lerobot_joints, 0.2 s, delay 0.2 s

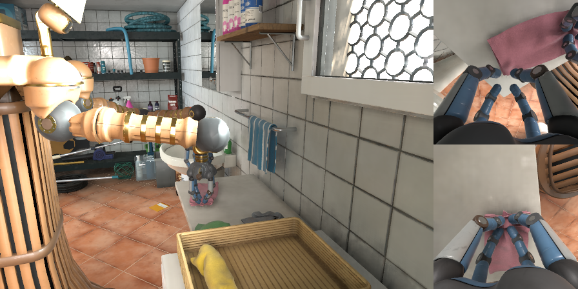R joints 24 85 -105 107 81 -77 -29, 580 16 24, 0 0 -100, -41 91 0, 14, tips 0 -16 180, 22 0 180, 1 17 180, -22 0 180. L joints 52 72 -86 114 74 -100 154, 618 214 99, 0 0 -100, 6 -100 0, 36, tips 0 28 179, 28 0 179, 0 -28 179, -27 0 178. Torso joints 279. Base. Camera 253 -1242 611, 29 92 -25, 95 -30 -1
{"right_j1.pos": 23.6, "right_j2.pos": 85.4, "right_j3.pos": -105.3, "right_j4.pos": 107.5, "right_j5.pos": 80.5, "right_j6.pos": -76.6, "right_j7.pos": -28.6, "right_grip.pos": 7, "right_thumb_x.pos": 0.0, "right_thumb_y.pos": -16.1, "right_thumb_z.pos": 180.2, "right_index_x.pos": 21.9, "right_index_y.pos": -0.2, "right_index_z.pos": 179.8, "right_middle_x.pos": 0.5, "right_middle_y.pos": 17.2, "right_middle_z.pos": 179.6, "right_ring_x.pos": -21.6, "right_ring_y.pos": 0.0, "right_ring_z.pos": 179.7, "left_j1.pos": 51.5, "left_j2.pos": 71.9, "left_j3.pos": -86.4, "left_j4.pos": 114.2, "left_j5.pos": 74.3, "left_j6.pos": -100.4, "left_j7.pos": 154.0, "left_grip.pos": 19, "left_thumb_x.pos": 0.0, "left_thumb_y.pos": 27.7, "left_thumb_z.pos": 178.7, "left_index_x.pos": 27.7, "left_index_y.pos": 0.2, "left_index_z.pos": 178.8, "left_middle_x.pos": 0.3, "left_middle_y.pos": -28.3, "left_middle_z.pos": 178.8, "left_ring_x.pos": -27.4, "left_ring_y.pos": -0.2, "left_ring_z.pos": 178.3, "t1.pos": 278.7, "forward.pos": 0.0, "left.pos": 0.0, "turn_left.pos": 0.0}

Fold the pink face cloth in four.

{"right_j1.pos": 23.5, "right_j2.pos": 85.2, "right_j3.pos": -105.6, "right_j4.pos": 107.3, "right_j5.pos": 80.4, "right_j6.pos": -76.5, "right_j7.pos": -28.7, "right_grip.pos": 0, "right_thumb_x.pos": 0.0, "right_thumb_y.pos": 0.1, "right_thumb_z.pos": 171.5, "right_index_x.pos": 1.8, "right_index_y.pos": 0.4, "right_index_z.pos": 168.6, "right_middle_x.pos": 0.2, "right_middle_y.pos": -3.0, "right_middle_z.pos": 168.1, "right_ring_x.pos": -1.9, "right_ring_y.pos": 0.4, "right_ring_z.pos": 168.5, "left_j1.pos": 51.5, "left_j2.pos": 71.9, "left_j3.pos": -86.3, "left_j4.pos": 114.1, "left_j5.pos": 74.3, "left_j6.pos": -100.4, "left_j7.pos": 154.0, "left_grip.pos": 18, "left_thumb_x.pos": 0.0, "left_thumb_y.pos": 27.9, "left_thumb_z.pos": 178.8, "left_index_x.pos": 28.0, "left_index_y.pos": 0.2, "left_index_z.pos": 178.7, "left_middle_x.pos": 0.3, "left_middle_y.pos": -28.1, "left_middle_z.pos": 178.7, "left_ring_x.pos": -27.3, "left_ring_y.pos": -0.2, "left_ring_z.pos": 178.3, "t1.pos": 278.3, "forward.pos": 0.1, "left.pos": 0.2, "turn_left.pos": 0.0}
